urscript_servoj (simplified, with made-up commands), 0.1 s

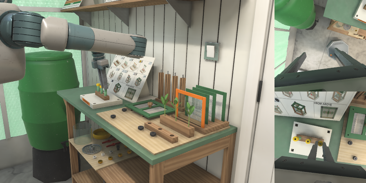R joints 79 32 -86 108 -109 93 -79, 598 -138 108, 14 -7 -99, -43 -90 1, 21. L joints 110 79 -83 128 -70 108 -127, 397 420 338, 0 0 -100, 0 -100 0, 128. Torso joints 783. Base. Camera -484 -1012 456, 83 50 -26, 52 -86 0
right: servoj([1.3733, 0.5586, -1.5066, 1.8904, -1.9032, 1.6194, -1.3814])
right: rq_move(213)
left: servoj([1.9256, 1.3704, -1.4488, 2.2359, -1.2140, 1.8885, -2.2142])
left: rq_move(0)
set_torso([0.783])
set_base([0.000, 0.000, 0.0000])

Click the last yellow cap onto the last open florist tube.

right: servoj([1.3588, 0.5649, -1.4633, 1.7829, -1.7560, 1.5973, -1.4960])
right: rq_move(234)
left: servoj([1.9256, 1.3713, -1.4488, 2.2359, -1.2138, 1.8889, -2.2148])
set_base([0.000, 0.000, -0.0001])
